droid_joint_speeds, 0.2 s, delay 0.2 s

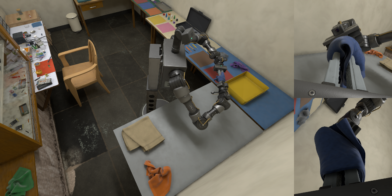R joints 38 34 -31 111 -46 17 99, 505 -56 1076, 11 99 1, -76 7 64, 7. L joints 77 35 -96 100 4 31 -105, 512 -18 1077, -11 -99 0, -99 11 0, 13. Torso joints 733. Base. Camera -115 -977 2038, -3 56 -83, 100 7 1

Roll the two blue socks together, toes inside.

[-0.02, 0.04, 0.02, 0.01, 0.00, 0.04, 0.00, 0.92, 0.00, 0.00, 0.00, 0.00, 0.00, 0.00, 0.00, 0.92, 0.000, 0.000, 0.000, 0.00]
